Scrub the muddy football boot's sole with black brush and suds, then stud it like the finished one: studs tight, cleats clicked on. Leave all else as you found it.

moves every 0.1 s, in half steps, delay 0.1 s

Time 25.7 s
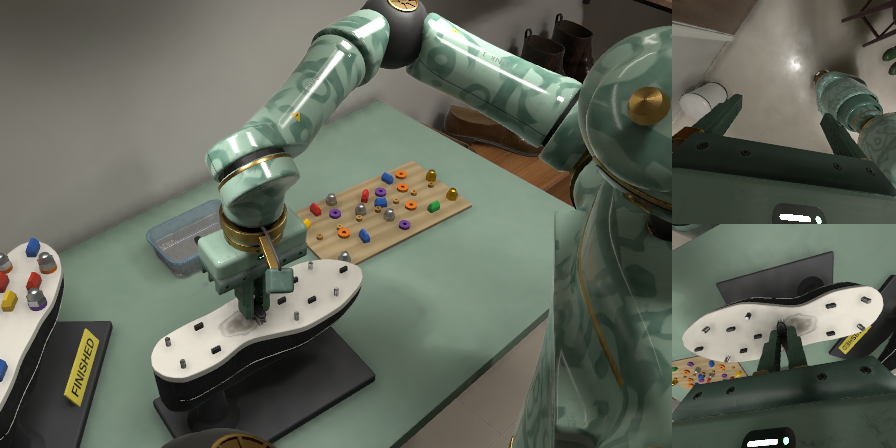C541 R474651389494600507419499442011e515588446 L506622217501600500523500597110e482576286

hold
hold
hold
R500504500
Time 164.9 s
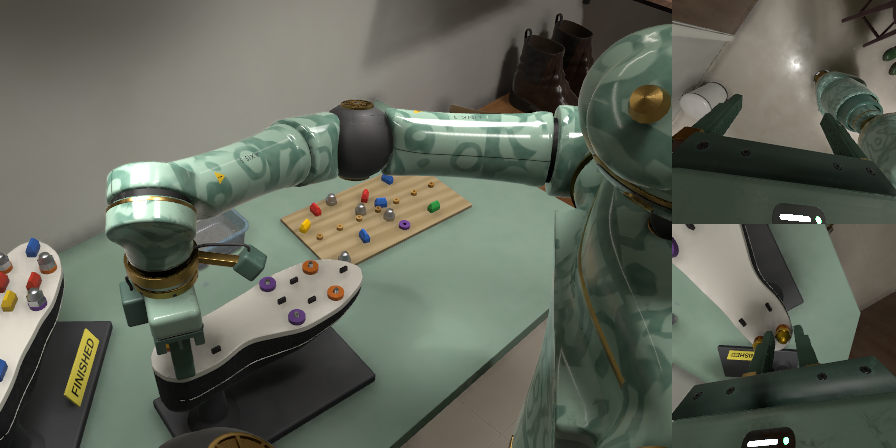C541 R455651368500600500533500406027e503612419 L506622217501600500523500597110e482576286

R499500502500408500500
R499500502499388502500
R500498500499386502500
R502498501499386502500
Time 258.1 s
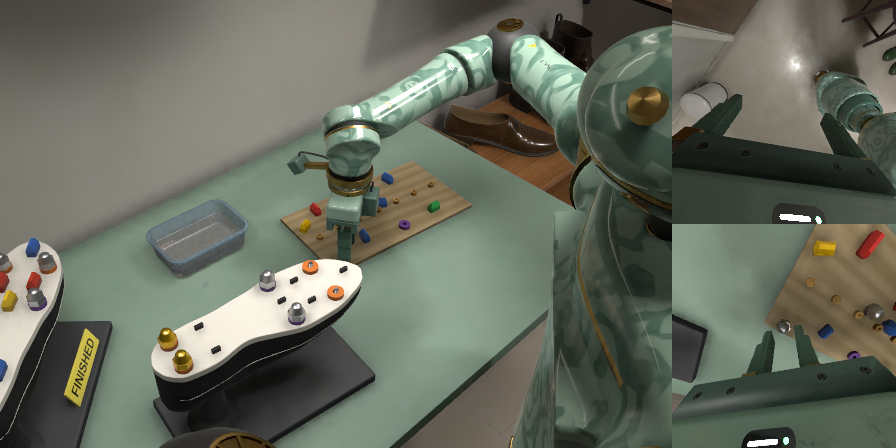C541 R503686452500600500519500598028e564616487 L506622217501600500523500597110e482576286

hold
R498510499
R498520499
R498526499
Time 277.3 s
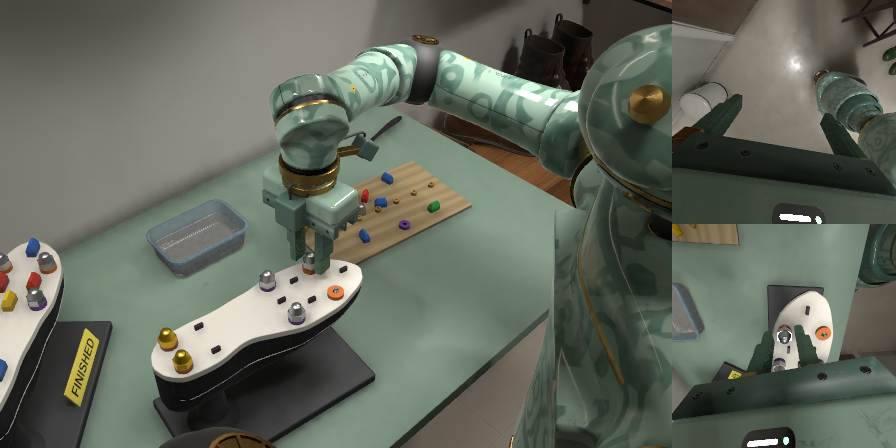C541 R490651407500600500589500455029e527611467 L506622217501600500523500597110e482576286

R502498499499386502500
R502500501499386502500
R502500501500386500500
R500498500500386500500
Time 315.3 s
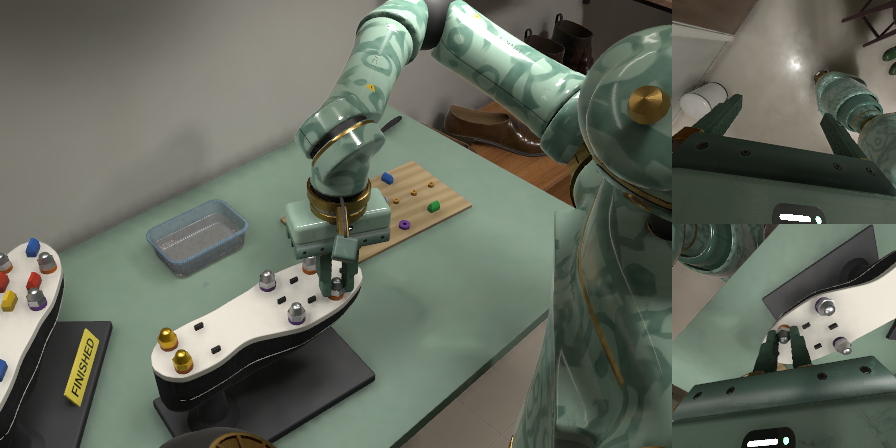C541 R498651396500600500400500491017e525592462 L506622217501600500523500597110e482576286

R501498498500614500500
R501498498500614500500
R501498498500614500500
R501498498500614500500e495528503
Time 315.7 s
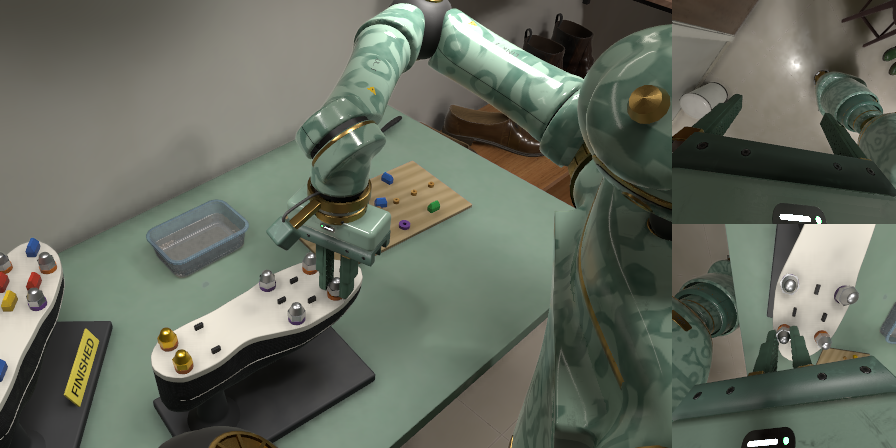C541 R498651396500600500426500567017e524596463 L506622218501600500523500597110e482576286

R501498498498616499500
R501498498498614499500
R501498498501614498500
R501498498501614498500
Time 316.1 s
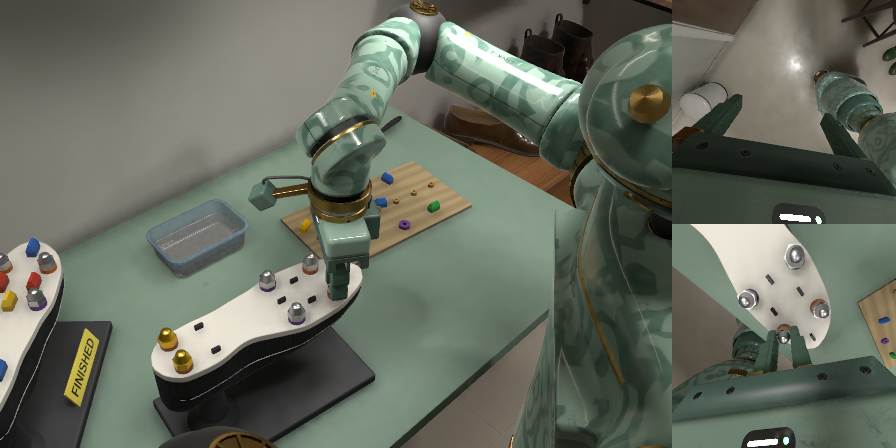C541 R498651396500600500501500600017e523602463 L506622218501600500523500597110e482576286

R501498498500614500500
R501498498500614500500
R501498498500616500500
R501498498498614499500
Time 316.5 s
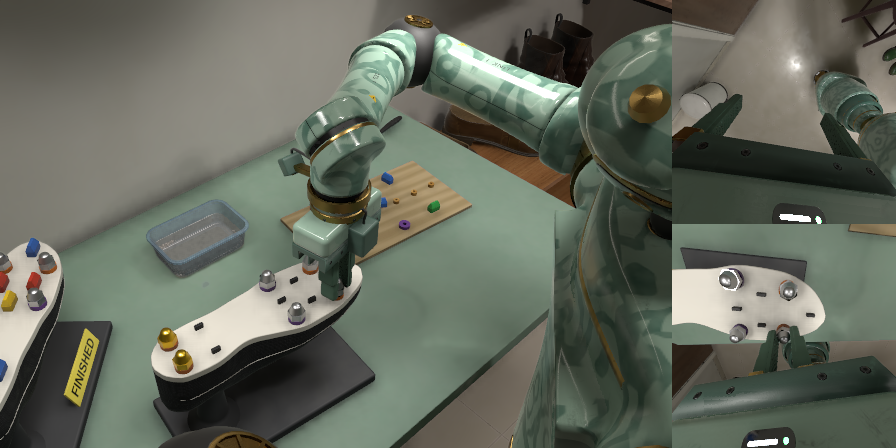C541 R498651396500600500574500567017e522607462 L506622218501600500523500597110e482576286

R501498498498614499500
R501498498500614500500
R501498498501614498500
R501498498498614499500
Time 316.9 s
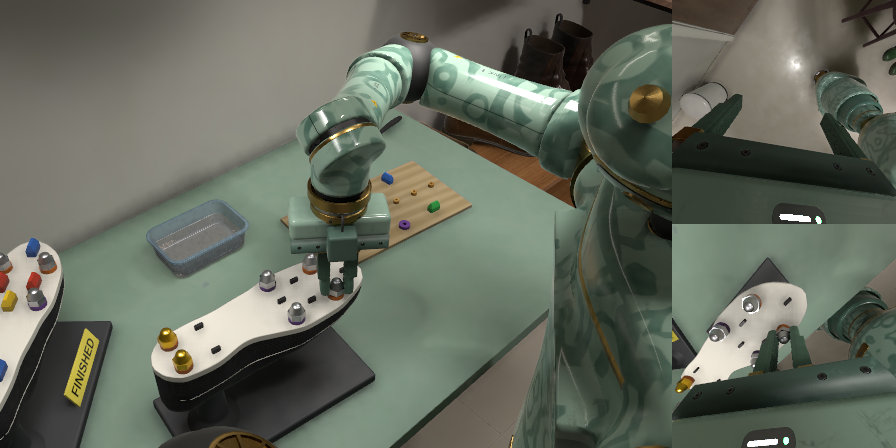C541 R498651396500600500599500490017e522612462 L506622218501600500523500597110e482576286

R501498498498612499500e496538493
R501498498498600499512
R501498498498562499500
R502500499501524498500
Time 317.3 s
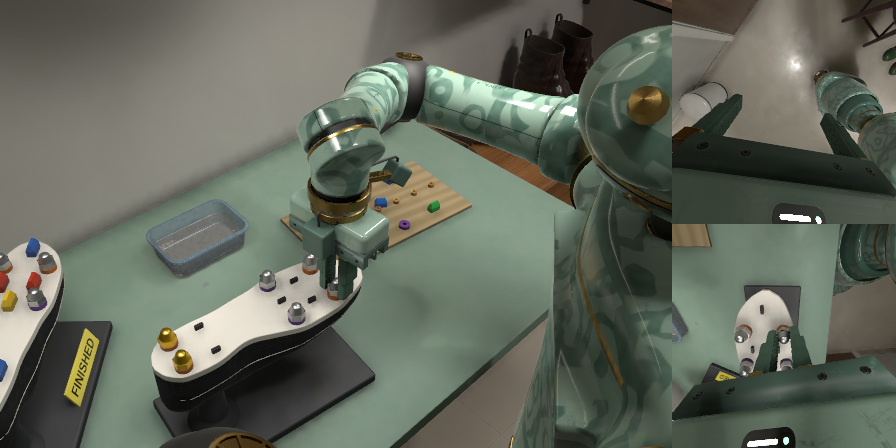C541 R498651396500600500566500425029e521618460 L506622217501600500523500597110e482576286

hold
hold
hold
R502498501498452501500
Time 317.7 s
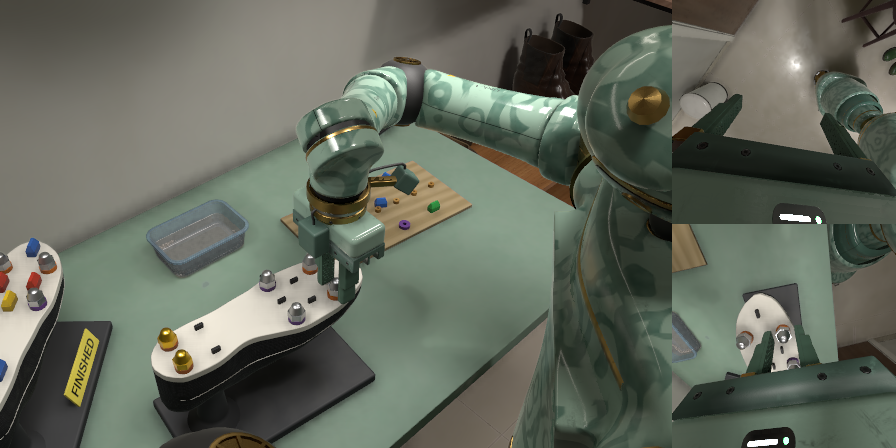C541 R498651396500600500562500422029e521618460 L506622217501600500523500597110e482576286

R501498502499406502500
R501498502499386502500
R502500501500386500500
R502500499500388500500
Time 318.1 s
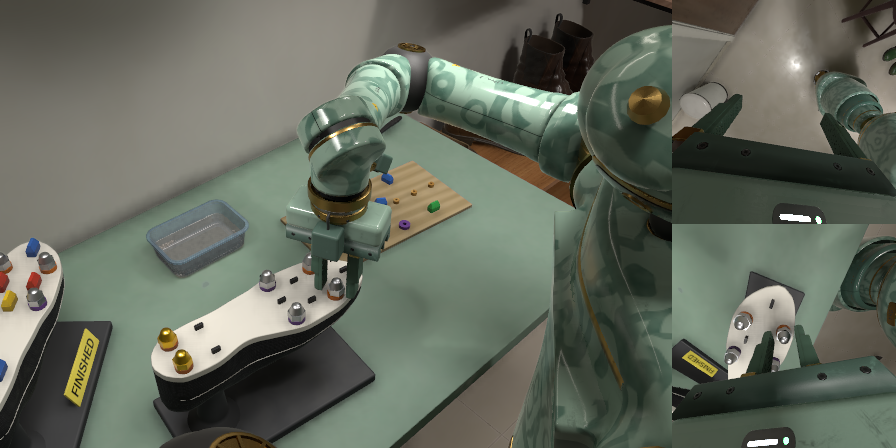C541 R498651396500600500599500485029e522613462 L506622217501600500523500597110e482576286

R502498501500386500500
R502498501499386502500
R500498500499386502500
R500498500499386502500
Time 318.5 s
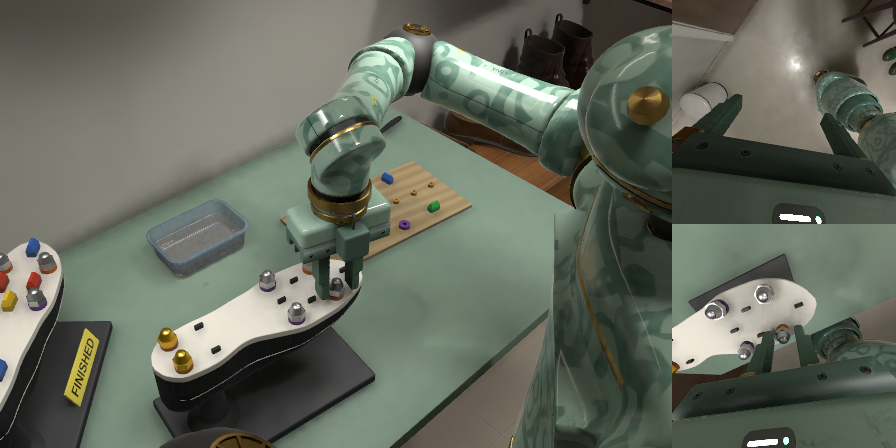C541 R498651396500600500578500563029e523606463 L506622217501600500523500597110e482576286

R500498500500386500500
R502500501500386500500
R502500501499386502500
R502498501499386502500
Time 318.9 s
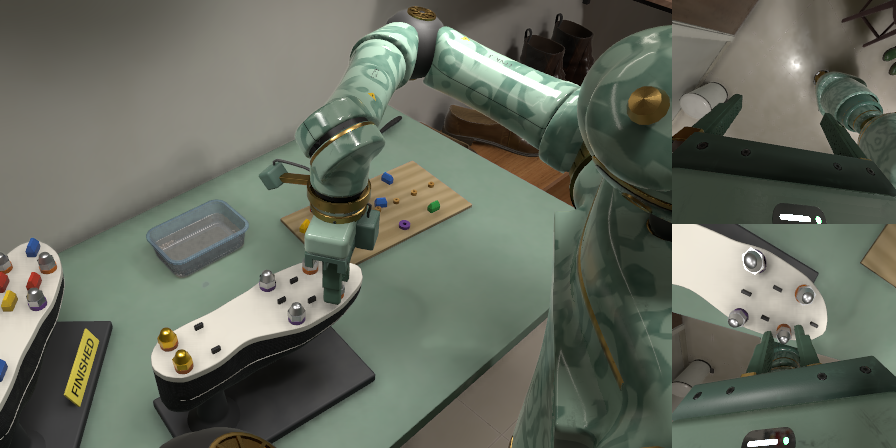C541 R498651396500600500506500600029e524601463 L506622217501600500523500597110e482576286

R500498500500386500500
R500498500500386500500
R500498500499386502500
R502500501499384502500
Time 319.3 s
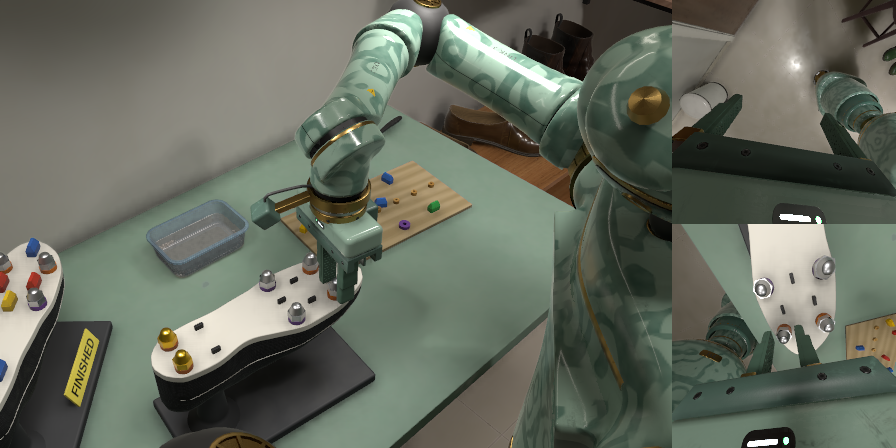C541 R498651396500600500430500572029e524596463 L506622217501600500523500597110e482576286

R502500501500386500500
R500498500500386500500
R500498500500386500500
R502498501500384500500
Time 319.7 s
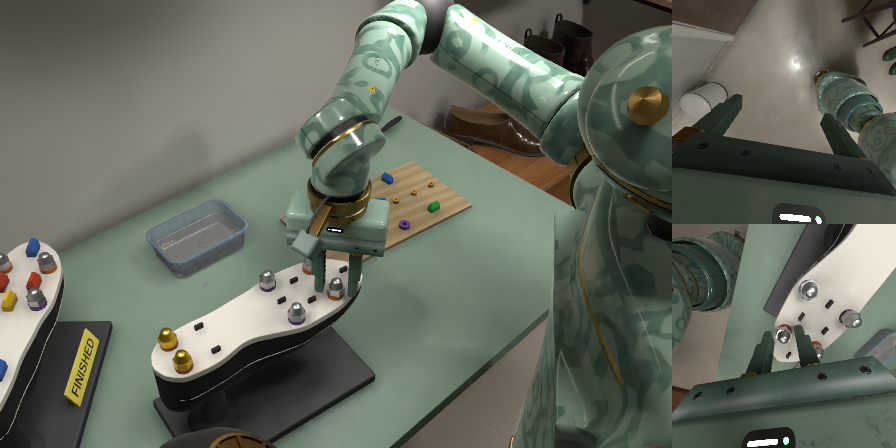C541 R498651396500600500400500496029e525592462 L506622217501600500523500597110e482576286

R502500501498386499500
R500500500498386499500
R500500500499386502500
R502498501499386502500
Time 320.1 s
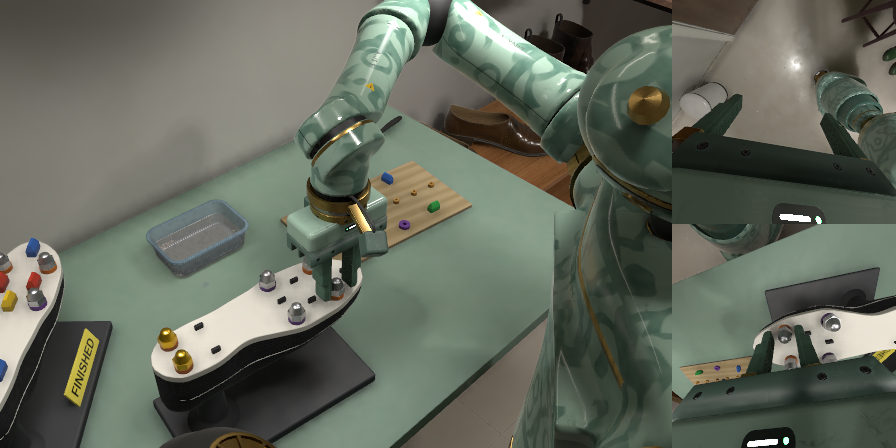C541 R498651396500600500436500423029e526588462 L506622217501600500523500597110e482576286

R502498501500402500470
R500498500500478500500
R500500500500562500500
R502500501500606500500
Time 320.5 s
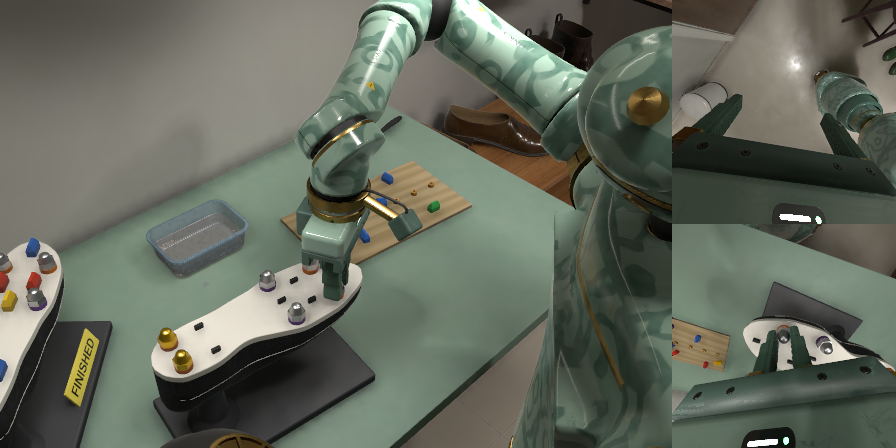C541 R498651396500600500451500413017e526588462 L506622217501600500523500597110e482576286

R502500501501614498500
R502500501501616498500
R502500501501616498500
R502500501500614500500
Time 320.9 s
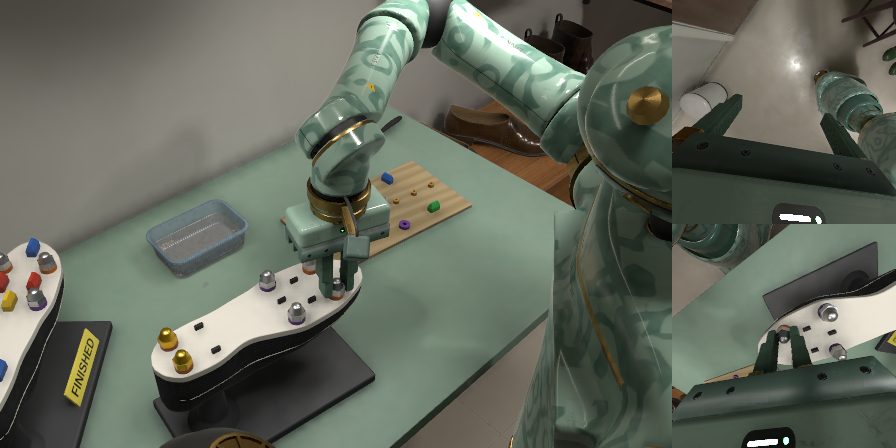C541 R498651396500600500403500478017e525591463 L506622217501600500523500597110e482576286

R502500501500614500500
R502500501501614498500
R502500501501616498500
R502500501501614498500
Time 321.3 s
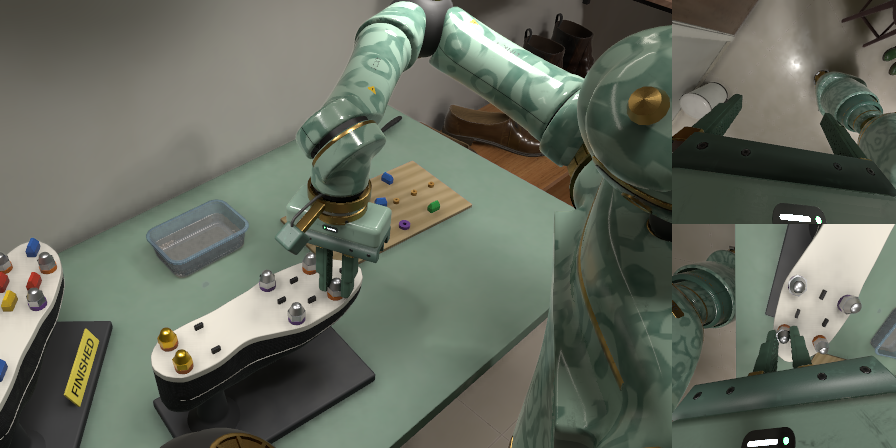C541 R498651396500600500418500557017e525595463 L506622217501600500523500597110e482576286

R502500501501614498500
R502500501500614500500e496526501
R502500501500616500500
R502500501501616498500
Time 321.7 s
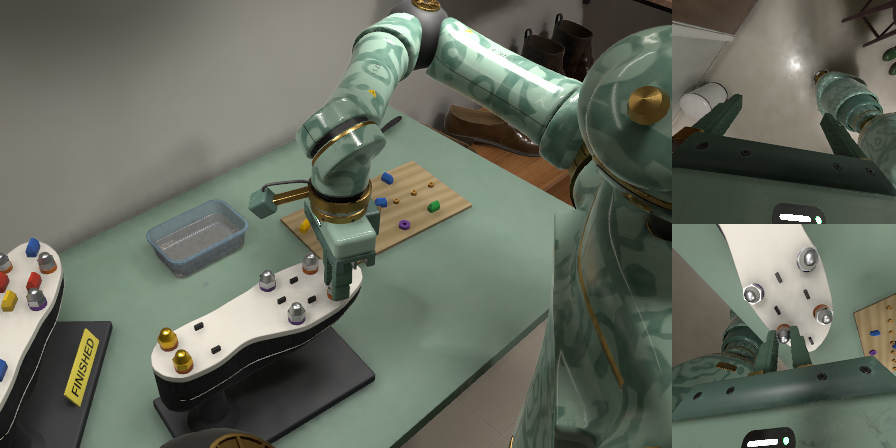C541 R498651396500600500487500599017e524600463 L506622217501600500523500597110e482576286

R502500501501614498500
R502500501501614498500
R502500501500614500500
R502500501500616500500
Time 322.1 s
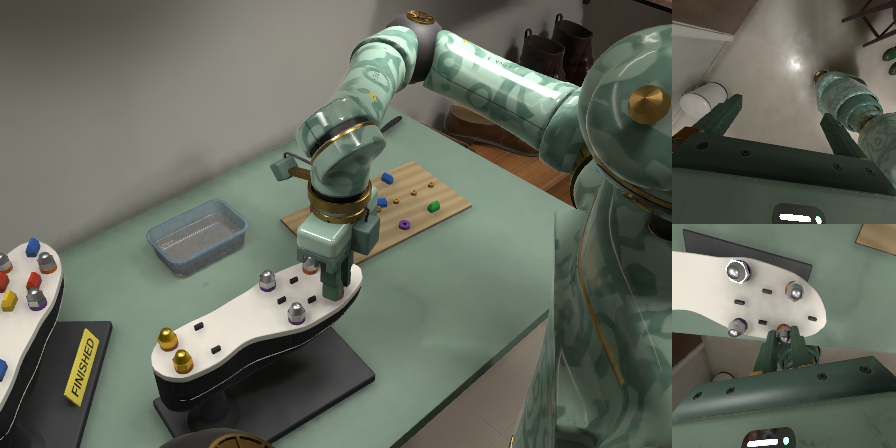C541 R498651396500600500564500577017e523605463 L506622217501600500523500597110e482576286

R502500501501616498500
R502500501499614498500
R502500501499614498500e495536495
R502500501501614498500
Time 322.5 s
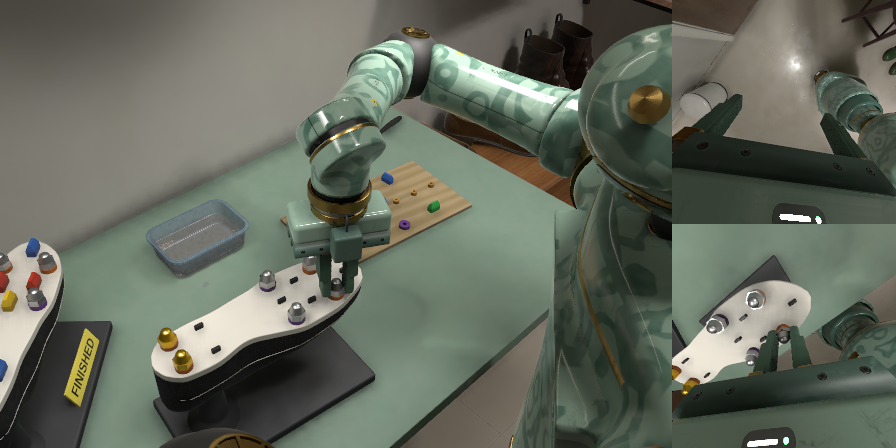C541 R498651396500600500600500503017e522611462 L506622217501600500523500597110e482576286

R502500501501614498500
R502500501500614500500
R502498501500606500512
R502498501499568498500
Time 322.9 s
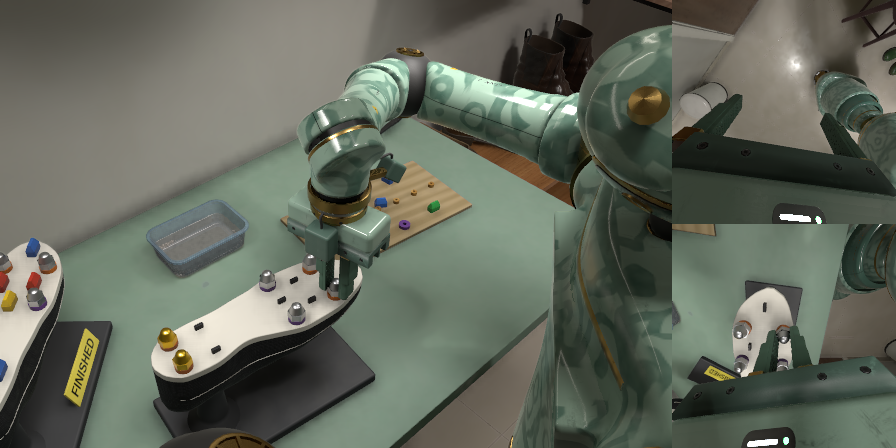C541 R498651396500600500571501430030e521617461 L506622217501600500523500597110e482576286

R502500501
R502500501500504500500
hold
hold
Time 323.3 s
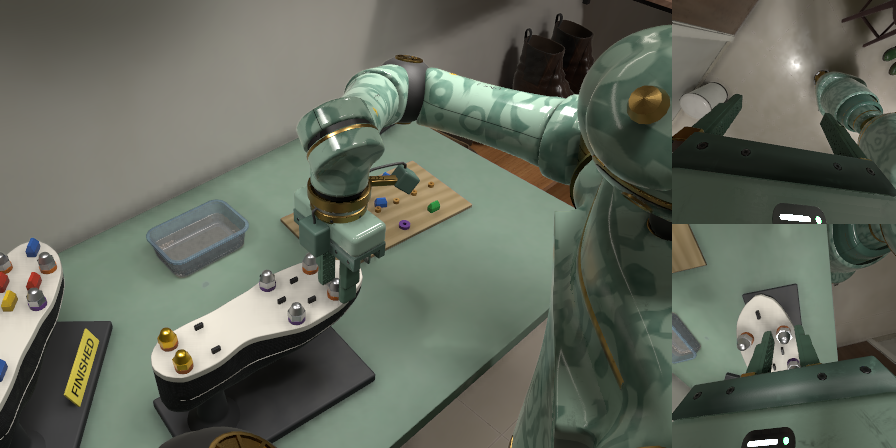C541 R498651396500600500562500422029e521618461 L506622217501600500523500597110e482576286

hold
R500498500500454500500
R499498498499406502500
R499498498499386502500
R502500501500386500500
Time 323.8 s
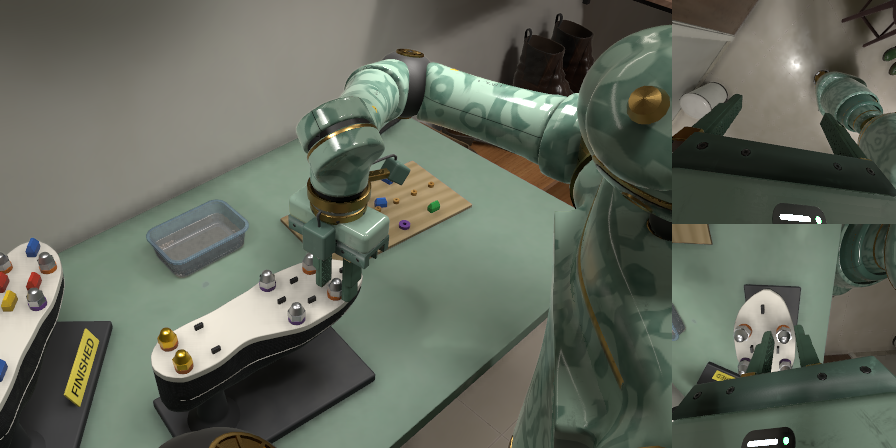C541 R498651396500600500589500455029e521613462 L506622217501600500523500597110e482576286

R502500501500386500500
R500498500499386502500
R500498500499386502500
R500498500499386502500
